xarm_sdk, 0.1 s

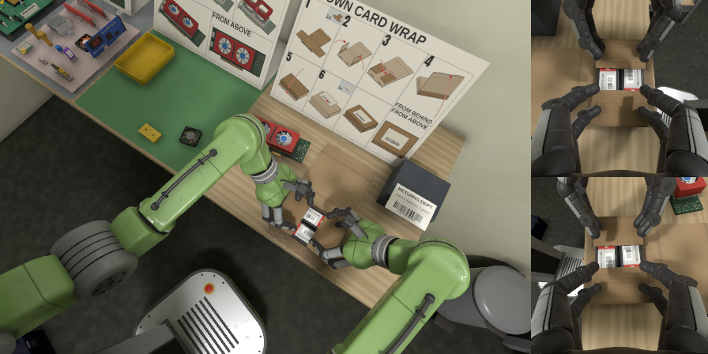R 506 -19 55, -13 56 -82, 97 23 0, 56, tips 18 -36 147, 18 36 146, -18 36 146, -18 -36 146. L 485 67 55, 14 -55 -82, -97 -25 0, 55, tips 18 35 146, 18 -36 146, -18 -36 147, -18 36 146. Base. Camera 318 0 717, 24 25 -94, 76 -65 2
right.set_servo_cartesian([506.0, -19.3, 54.9, 179.8, -34.9, 103.6])
right.set_gripper_position(377)
right.move_thumb(18.4, -35.9, 146.9)
right.move_index(18.4, 36.0, 146.2)
right.move_middle(-18.4, 36.4, 146.5)
right.move_ring(-18.4, -35.8, 146.3)
left.set_servo_cartesian([484.8, 67.3, 55.0, -179.9, -34.9, -75.7])
left.set_gripper_position(373)
left.move_thumb(18.4, 35.5, 146.5)
left.move_index(18.4, -35.9, 146.3)
left.move_middle(-18.4, -35.6, 146.6)
left.move_ring(-18.4, 36.2, 146.4)
base.move(0.0, 0.0, 0.0)

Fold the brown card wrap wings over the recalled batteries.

right.set_servo_cartesian([503.8, -16.1, 56.1, 181.8, -36.3, 96.5])
right.set_gripper_position(378)
right.move_thumb(18.4, -36.0, 146.9)
right.move_index(18.4, 35.4, 146.3)
right.move_middle(-18.4, 35.1, 146.5)
right.move_ring(-18.4, -36.7, 146.6)
left.set_servo_cartesian([496.3, 71.3, 55.0, -180.2, -34.7, -75.6])
left.set_gripper_position(374)
left.move_thumb(18.4, 35.4, 146.4)
left.move_index(18.4, -36.2, 146.4)
left.move_middle(-18.4, -35.9, 146.6)
left.move_ring(-18.4, 36.2, 146.5)
base.move(-0.1, 0.0, 0.0)
